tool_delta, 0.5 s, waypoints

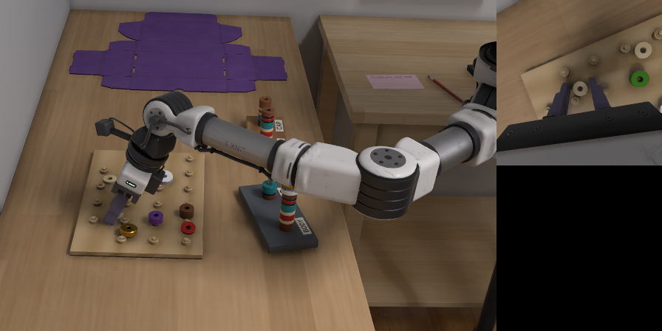R -183 841 1193, -42 91 5, 13 0 99, 35. Base. Camera 866, 3 52 85, 100 -6 0

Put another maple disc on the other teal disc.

R504500492500500500483
